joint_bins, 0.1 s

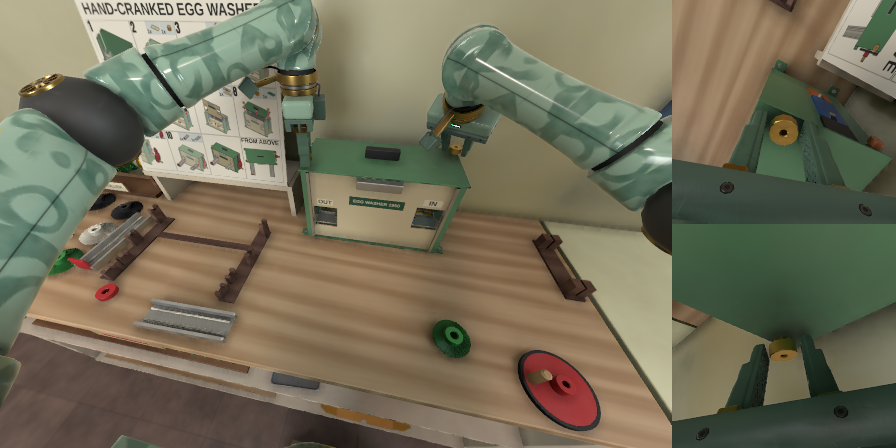R joints 106 16 -75 69 92 -119 114, 712 -155 225, 52 -27 -81, 47 88 0, 32. L joints 114 22 -83 65 143 -132 15, 618 161 221, 0 -1 -100, 98 22 -1, 33. Torso joints 219. Base. Head 11 45. Camera 200 16 455, 69 13 -71, 19 -98 0

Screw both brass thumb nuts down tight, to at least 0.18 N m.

120 140 141 136 129 151 70 73 132 129 120 129 129 135 167 77 128 128 128 128 128 128
